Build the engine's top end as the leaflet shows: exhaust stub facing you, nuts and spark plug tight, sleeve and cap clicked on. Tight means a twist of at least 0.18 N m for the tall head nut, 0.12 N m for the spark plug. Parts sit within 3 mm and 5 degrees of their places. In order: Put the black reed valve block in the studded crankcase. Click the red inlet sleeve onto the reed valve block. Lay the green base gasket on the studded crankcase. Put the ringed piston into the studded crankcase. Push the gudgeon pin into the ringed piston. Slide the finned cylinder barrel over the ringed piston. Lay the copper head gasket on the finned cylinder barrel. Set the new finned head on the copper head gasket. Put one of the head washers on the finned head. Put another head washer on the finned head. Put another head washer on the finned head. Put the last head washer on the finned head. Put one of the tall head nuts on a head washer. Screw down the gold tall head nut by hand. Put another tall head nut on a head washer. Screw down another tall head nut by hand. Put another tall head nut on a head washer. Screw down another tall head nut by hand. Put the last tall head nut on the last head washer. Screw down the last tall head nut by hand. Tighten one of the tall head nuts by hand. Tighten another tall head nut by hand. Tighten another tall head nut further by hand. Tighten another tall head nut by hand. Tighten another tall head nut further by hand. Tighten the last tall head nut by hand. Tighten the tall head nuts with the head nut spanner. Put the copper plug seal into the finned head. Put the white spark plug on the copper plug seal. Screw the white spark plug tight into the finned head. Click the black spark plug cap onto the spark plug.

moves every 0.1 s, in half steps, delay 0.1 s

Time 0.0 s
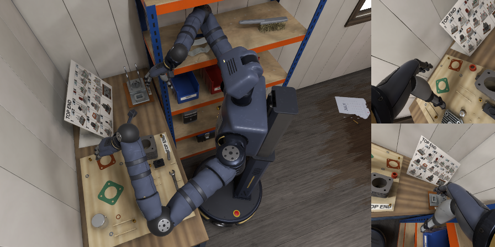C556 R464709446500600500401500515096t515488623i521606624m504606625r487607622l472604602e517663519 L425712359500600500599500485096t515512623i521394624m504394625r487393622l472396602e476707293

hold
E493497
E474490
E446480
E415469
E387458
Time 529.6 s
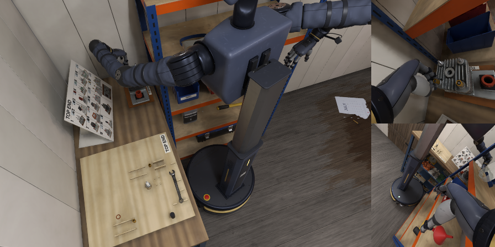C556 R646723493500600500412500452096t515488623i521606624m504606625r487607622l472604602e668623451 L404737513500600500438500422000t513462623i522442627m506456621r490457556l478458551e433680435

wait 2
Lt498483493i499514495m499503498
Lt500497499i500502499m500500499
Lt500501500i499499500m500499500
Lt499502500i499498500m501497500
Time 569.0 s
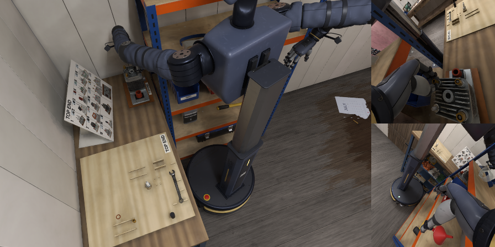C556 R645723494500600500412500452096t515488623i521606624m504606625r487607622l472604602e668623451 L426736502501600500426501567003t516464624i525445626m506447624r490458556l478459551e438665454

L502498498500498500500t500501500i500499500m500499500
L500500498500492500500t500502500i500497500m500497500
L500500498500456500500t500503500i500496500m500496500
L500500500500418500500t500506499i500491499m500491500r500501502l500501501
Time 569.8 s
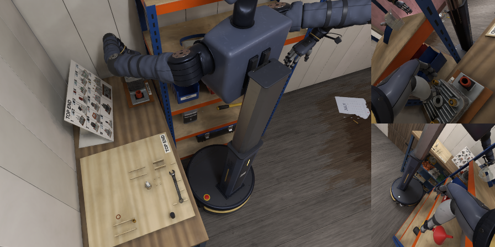C556 R645723494500600500412500452096t515488623i521606624m504606625r487607622l472604602e668623451 L426736502501600499400501493030t515477624i525431625m506432625r490459560l478460554e428667437

L502498500502396500500r500501504l500500503
L502498500502398498500l500500502
L500498500502406498500r500500502e481484418
L500500500502414500500
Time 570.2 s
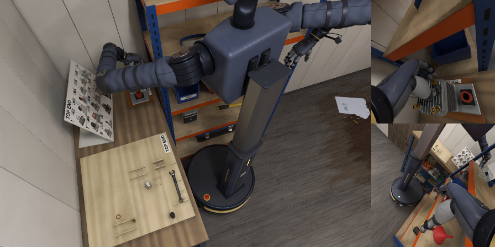C556 R646723494500600500412500452096t515488623i521606624m504606625r487607622l472604602e668623451 L426736502501600499432500426029t515475624i524431625m506431625r491460565l478460558e421667414

L500500500500422500500l500500501
L502500500500432500500
L502498502502436500500e498496474
L504498501502436500500e507522476
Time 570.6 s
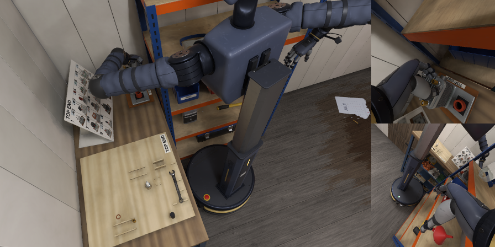C556 R646723494500600500412500452096t515488623i521606624m504606625r487607622l472604602e668623451 L426736501502600499476499403029t515475624i524431625m506431625r491460566l478461559e418662404

L504500499500432500500e515548478
L500500500500426500500e524566486
L496500501500436500500
L496498501500466500500
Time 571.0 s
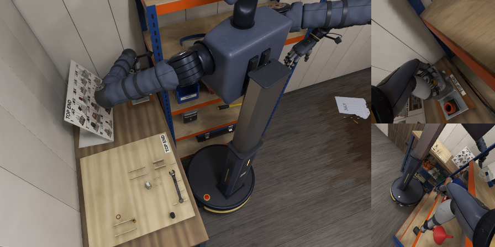C556 R646723494500600500412500452096t515488623i521606624m504606625r487607622l472604602e668623451 L427736501502600500526500403029t515475624i524431625m506431625r491460566l478461559e421671400

hold
hold
L500502500
L500502500500500502500t500496500i500504500m500505500
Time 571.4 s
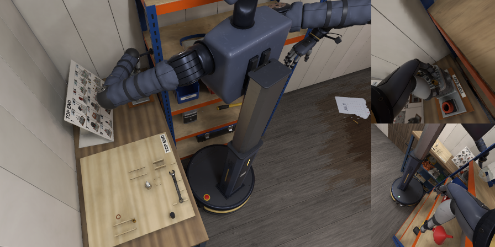C556 R646723494500600500412500452096t515488623i521606624m504606625r487607622l472604602e668623451 L426736502502600501540500408029t515475624i524431625m506431625r491460566l478461559e422674400

L498502500499500504500
L496502501497500505500t500496500i500504500m500505500
Lt500496500i500504500m500505500
Lt500496500i500504500m500505500
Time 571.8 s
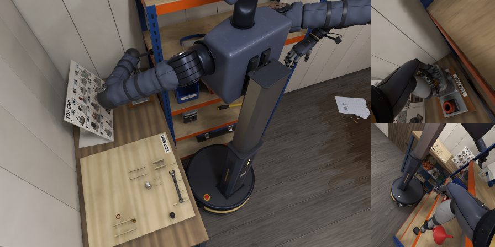C556 R646723494500600500412500452096t515488623i521606624m504606625r487607622l472604602e668623451 L425736502500600500540500408020t515471624i524435625m506437625r491460566l478461559e423674400

Li500505500m500505500
L500500500500514500500t500496500i500505500m500505500
L502500500500542500500t500501500i500505500m500505500
L500500500500564498500i500505500m500505500
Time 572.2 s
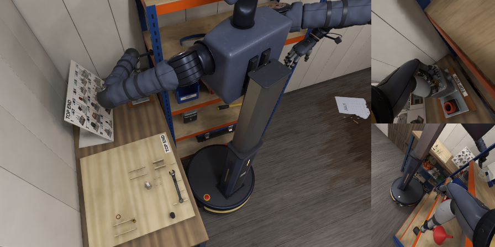C556 R646723494500600500412500452096t515488623i521606624m504606625r487607622l472604602e668623451 L426736502499600499532500405011t515468624i524441625m506443625r491460566l478461559e422674400

L498500500500570498500i500505500m500501500
L498500500500570500500t500496499i500501499m500502499
L500500500500568500500t501489498i499504498m499504498r500500498l501500498
L502500500500570500500t501484495i498507496m499506496r500500497
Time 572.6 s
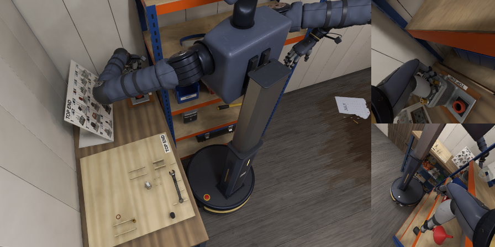C556 R646723494500600500412500452096t515488623i521606624m504606625r487607622l472604602e668623451 L425737502499600499481499402008t515468624i524443626m506446625r491460566l478461559e420669402

L500500500500576500500t501484495i498508497m499506497l501500497
L500500502502582498500t500485495i498509497m500506497r500500497
L503498503500592498500m500505498r500500497l500500498
L502498502500602500500l500500498e518502596
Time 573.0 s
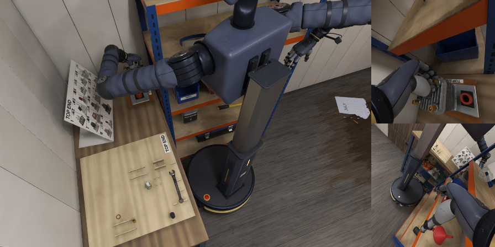C556 R646723493500600500412500452096t515488623i521606624m504606625r487607622l472604602e668623451 L425737502500600500430500428003t516464624i524444625m506449624r491460562l479461556e421671410

L504500501500608500500r499500497l500500498
L504500501498610500500
L504500499498610500500r500499497l500499498e544478621
L504498499498610500500
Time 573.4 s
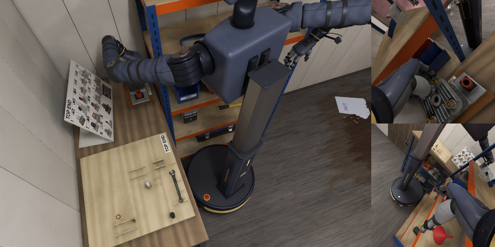C556 R646723494500600500412500452096t515488623i521606624m504606625r487607622l472604602e668623451 L426737502500600501400500500003t516465624i524444625m506449624r490460559l479460554e427670432

L504498499498610502500
L504498499497610503500t499486495r500499499l500499498
L502498500497582503500
L502498498498538500500
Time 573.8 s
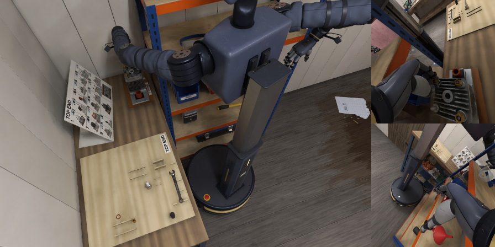C556 R646723494500600500412500452096t515488623i521606624m504606625r487607622l472604602e668623451 L426737502501600501430500571003t516464624i524444625m506449624r491459557l478459552e437666452

Lm500503499r499499499
hold
hold
L502498500498498502500t499493498i499504498m500501499
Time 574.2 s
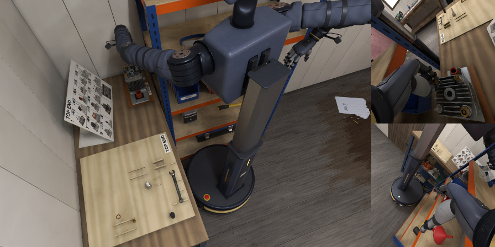C556 R645723494500600500412500452096t515488623i521606624m504606625r487607622l472604602e668623451 L426736502501600501436500577003t516465624i524444625m506449624r490458556l478459551e439666454

Lt500501500i500499500m500500499r501500500
L502498500500498500500t500502500i500498500m500498500
L502500498500498500500t500503500i500497500m500497500
L500500498500470500500t500503500i500497500m500496500
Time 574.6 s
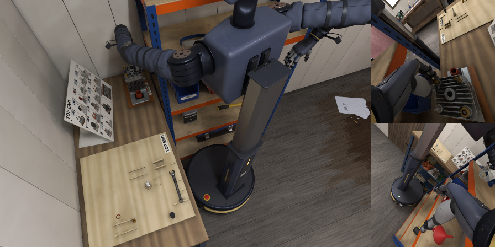C556 R646723494500600500412500452096t515488623i521606624m504606625r487607622l472604602e668623451 L426736502501600500436500576006t516467624i525442626m506448624r491458556l478459551e439666454

L500500500500428500500t500508500i500491500m500486501r499501502l500501502e472502465
L498502498498400500500t499509500i499491500m500486501r499501504l500501503
L497502497498392498500t499505500l501502506
L497500497500392498500r500501506
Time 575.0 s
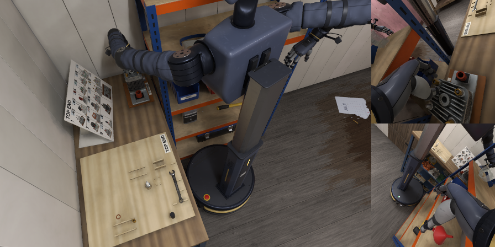C556 R646723494500600500412500452096t515488623i521606624m504606625r487607622l472604602e668623451 L426737502500600499405500531027t515475624i524433625m506434625r490459559l478460553e434667447

L498498498502392498500i500499500m501498500l500500503e449512385
L500498500502390498500r500500504l500500503
L502500500502390498500r500500502l500500502
L502498500502398498500
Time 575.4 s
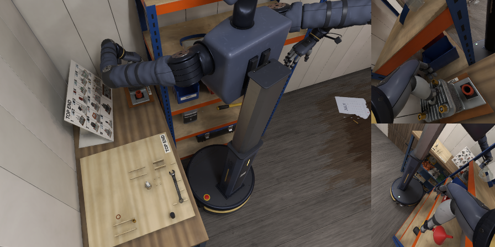C556 R646723494500600500412500452096t515488623i521606624m504606625r487607622l472604602e668623451 L426737502501600499408501461029t515476624i524431625m506431625r490460564l478461558e424670424

L502498498502408500500r500500501e481482418
L500500498500414500500
L500500500500422500500
L502500502502430500500
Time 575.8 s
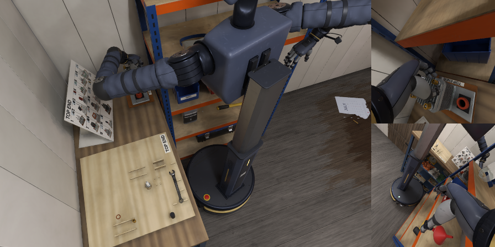C556 R646723493500600500412500452096t515488623i521606624m504606625r487607622l472604602e668623451 L426736501502600499463500407029t515476624i524431625m507431625r490460566l478461559e420667406

L504500501502434498500e505516470
L504500499500430498500e517546474
L502502500500424500500e527566482
L498498502500428500500e533572492
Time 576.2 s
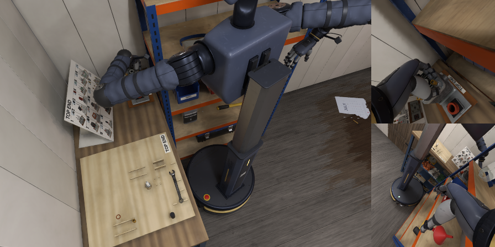C556 R646723494500600500412500452096t515488623i521606624m504606625r487607622l472604602e668623451 L427736501503600501513500401029t515476624i524431625m507431625r490460566l478461559e421670399

L498498500500454500500
Ll500500501
L498502500
L498502500500500500500
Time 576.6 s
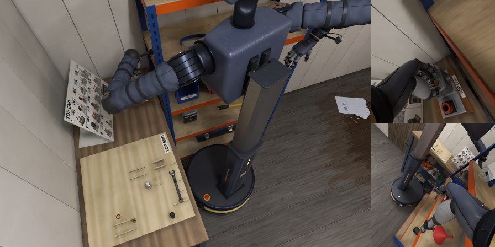C556 R646723494500600500412500452096t515488623i521606624m504606625r487607622l472604602e668623451 L426736502502600502540501408029t515476624i524431625m507431625r490460566l478461560e425680398

Lt500496500i500504500m500503500
L498500500498500502500i500505500m500504500
L496500501495500505500t500496500i500505500m500504500
L496500501t500496500i500505500m500504500
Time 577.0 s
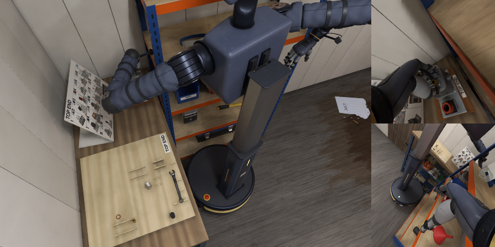C556 R646723494500600500412500452096t515488623i521606624m504606625r487607622l472604602e668623451 L426736502501600501540500408022t515472624i524435625m507434625r490460566l478461560e425680399

L498500500498500502500i500505500m500504500
Lt500497500i500505500m500504500
L500500498500506500500t500496500i500505500m500504500
L502502500500536500500t500501500i500505500m500504500
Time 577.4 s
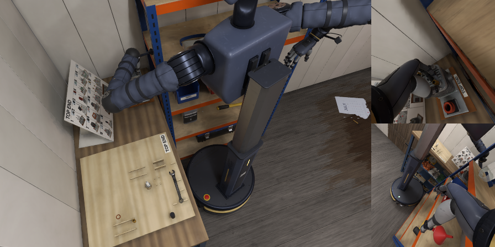C556 R646723494500600500412500452096t515488623i521606624m504606625r487607622l472604602e668623451 L425736502500600500540500408014t515469624i524441626m507439625r490460566l478461560e425680400

L502502502500568500500i500506500m500504500e474444502
L498500500500578498500i500501499m500504500e468428513
L494498499500574500500m500504500
L496498499500570500500i499499499m500505500
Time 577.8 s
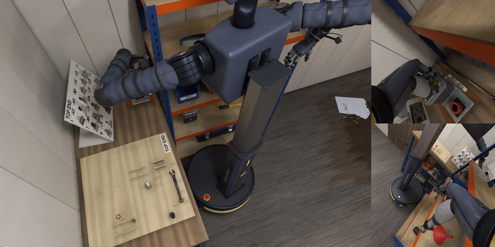C556 R646723494500600500412500452096t515488623i521606624m504606625r487607622l472604602e668623451 L426737502500600499494499400011t515470624i524444626m507444625r490460566l478461560e421671401

L498498500500572500500m500505500
L500498500502578498500t500495499i499502499m500501499l501500499
L500498500502584498500t501489497i499506498m499502497r500500498l501500498
L502500500500594500500t501484495i498509497m499505496r500500497l501500497
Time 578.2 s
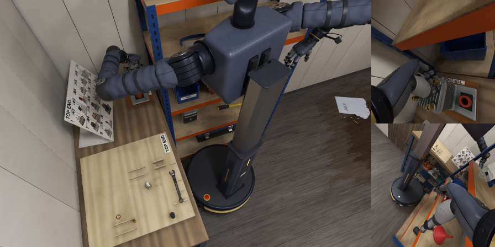C556 R646723494500600500412500452096t515488623i521606624m504606625r487607622l472604602e668623451 L425737502500600500441500419008t515468624i524443625m506447625r490460566l479461559e421670407

L502500500500602500500t501488497m500504498r500500497
L504500499500604500500t501490497i498509497r500500497l501500497e525492607
L503500497498604500500t502488496i498511496r500500497
L502500498498604500500r500500497l500500498e542476613
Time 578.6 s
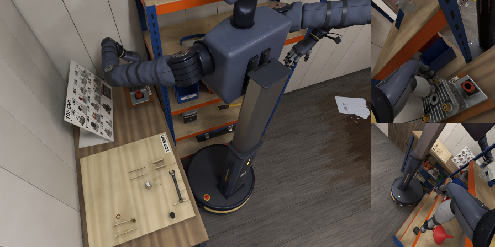C556 R646723494500600500412500452096t515488623i521606624m504606625r487607622l472604602e668623451 L426737502500600501402500481003t515465623i523443625m506450623r490460562l479461556e425671426

L501500496498604500500t502487495i498511496m499503499r500500497l500500498
L501498496498604502500l500500498
L499498496498594502500t502487496i498512496r500499497l500499498
L499498496498556500500m500501500l500499498
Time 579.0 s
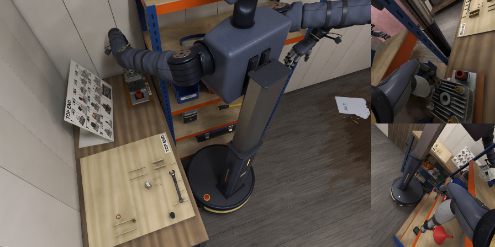C556 R646723494500600500412500452096t515488623i521606624m504606625r487607622l472604602e668623451 L426737502500600500416500555002t514464623i523443625m505451623r490460559l479460553e435667449

hold
Lt503488496m501499501r500499499l500499499
L497500497500500502500t504486496m501500501
Lt504485495i497512495r499499499l500499499
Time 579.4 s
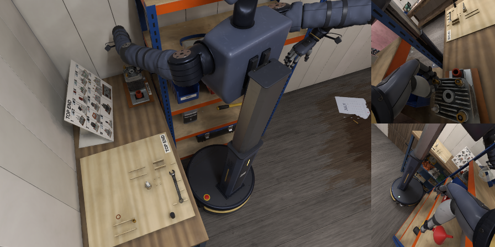C556 R646723494500600500412500452096t515488623i521606624m504606625r487607622l472604602e668623451 L426737502501600500426501568002t513464623i524444626m506452623r490459557l478459551e438666454

Li497513495m500502499r499499499
L500500498500500500500t505485495r499498499
hold
Lt505484495m500501500r500499500
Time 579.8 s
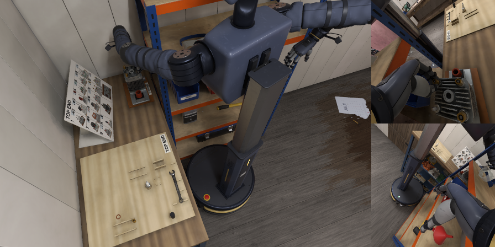C556 R646723494500600500412500452096t515488623i521606624m504606625r487607622l472604602e668623451 L426736502500600500427500568001t514464623i524444626m506452623r490457556l478458551e438666453

hold
Lt504487496i498511496m500500501
L498500498500496500500t502495499i499504499m500500499
L497500497500494500500t500501500i500499500
Lt500502500i499498500m500498500
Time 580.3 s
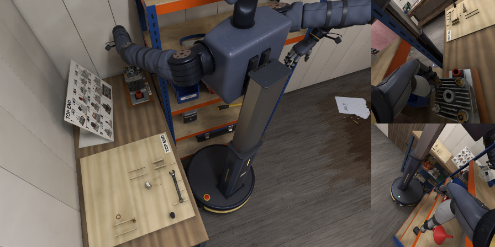C556 R646723494500600500412500452096t515488623i521606624m504606625r487607622l472604602e668623451 L426736502500600500426501567002t514465624i525443626m506452623r490457556l478458551e438666454

L497500497502492500500t500503499i499497499m500497500
L497500497502460502500t500504499i500496499m500495500
L497502497500420502500t501511500i500489499m500480501r500500503l500501501
L497502497500400500500t501508501i500490500m500477502r500502506l501502505
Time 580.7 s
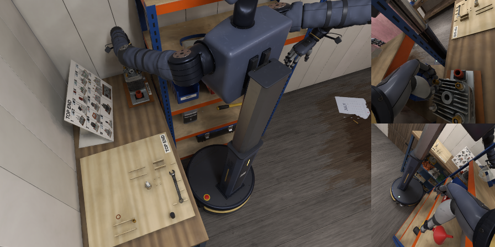C556 R646723494500600500412500452096t515488623i521606624m504606625r487607622l472604602e668623451 L426736502500600500418500557008t513468623i524440625m506449623r490457556l478458551e436667451

L498500498502396498500t501504501i500494500m500482501r500501503l500501504e451518401
L500498500502394500500m500496501r500502505l501501506
L500498500502394500500m500503500r500501504
L502498500502394500500t501500500m500504500r500501504l501501504e467504384
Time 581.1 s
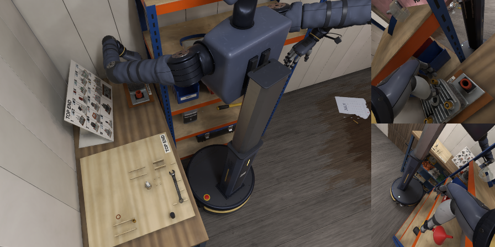C556 R645723494500600500412500452096t515488623i521606624m504606625r487607622l472604602e668623451 L426737501499600499403499476031t514475624i524431625m506428625r490459562l479460557e427671431

L500498500502394500500m500502500
L500496502503402497500r500500502l500500501
L502496502503414497500
L502498500502420500500
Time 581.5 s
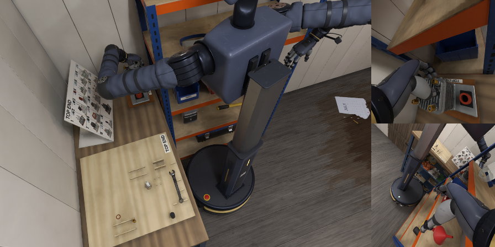C556 R646723493500600500412500452096t515488623i521606624m504606625r487607622l472604602e668623451 L426737502500600499444499417029t515475624i524431625m506431625r490459566l479461560e422671410

L502500500502424500500
L504500501502428500500e505512468
L504498501502426500500e518544473
L500498502502420500500e533572482
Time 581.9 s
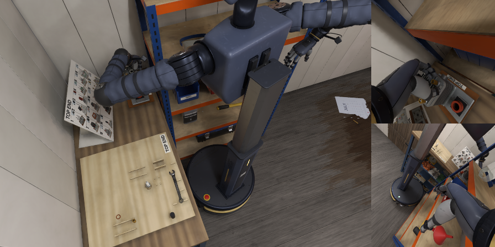C556 R646723494500600500412500452096t515488623i521606624m504606625r487607622l472604602e668623451 L426737501500600499496499400029t515475624i524431625m506431625r490459566l479461560e421670401

L498498500502420502500
L498498500500448502500
hold
L498500500500496500500
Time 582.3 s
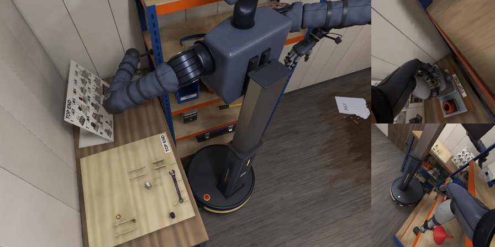C556 R646723494500600500412500452096t515488623i521606624m504606625r487607622l472604602e668623451 L426736502500600500540500409029t515475624i524431625m506431625r490459566l479461560e426682399

hold
hold
L498500500t500496500i500503500m500503500
L498500500498502500500i500504500m500504500
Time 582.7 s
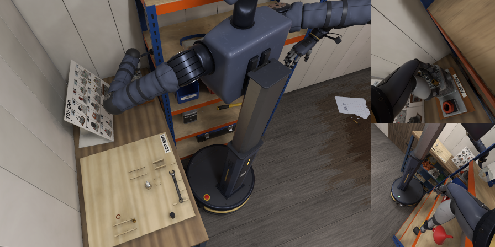C556 R646723494500600500412500452096t515488623i521606624m504606625r487607622l472604602e668623451 L426736502500600500541500409029t515475624i524431625m506431625r490459566l479461560e426682399

L498500500t500496500i500504500m500504500
Lt500496500i500504500m500504500
Lt500496500i500504500m500504500
L500500500500506500500t500496500i500504500m500504500
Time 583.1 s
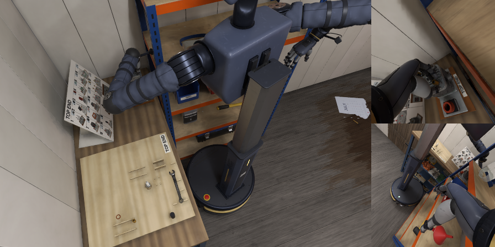C556 R646723494500600500412500452096t515488623i521606624m504606625r487607622l472604602e668623451 L425736502500600499540499409018t515470624i524437625m506436625r490459566l479461560e426682399

L502500500500536500500t500496500i500504500m500504500
L502502500500568500500t500496500i500504500m500504500e473446500
L500500500500580500500t500496500i500504500m500504500e466428512
L496498501500576500500t500501500i500505500m500504500
